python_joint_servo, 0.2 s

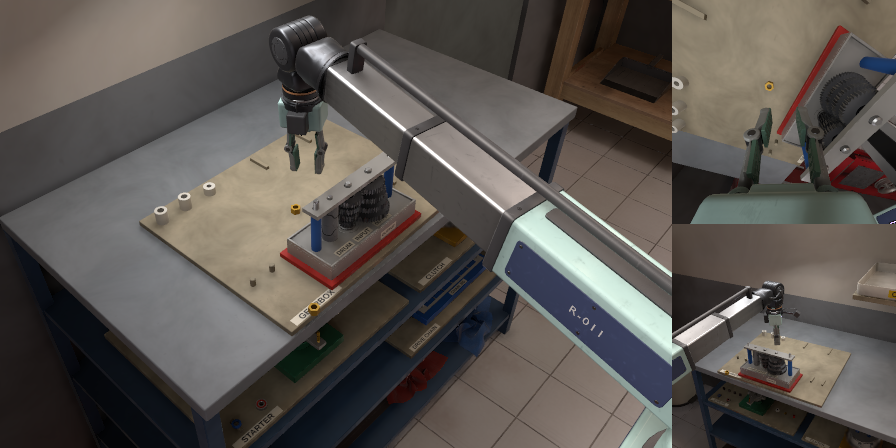R joints 8 98 152 152 -3 -98 -129, 798 -122 140, 0 -5 -100, -87 -50 3, 32. Torso joints 614. Base. Camera 125 540 826, 50 -55 -66, -73 -68 1
arm.servo_j([0.147, 1.707, 0.152, 0.152, -0.048, -1.704, -2.249])
arm.gripper.move(0.032)
torso.move(0.614)
base.move(0.000, 0.000, 0.000)

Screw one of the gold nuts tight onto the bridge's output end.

arm.servo_j([0.140, 1.633, 0.162, 0.162, -0.047, -1.626, -2.334])
